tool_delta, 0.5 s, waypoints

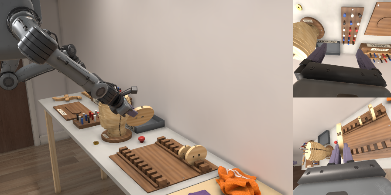R -81 542 1508, 45 62 65, 43 49 -76, 13. L -381 559 2074, 32 94 11, -33 0 94, 94. Base. Camera 818, -1 30 95, 100 4 0

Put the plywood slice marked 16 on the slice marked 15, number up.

R475311564548500548487 L500500500 B500500500
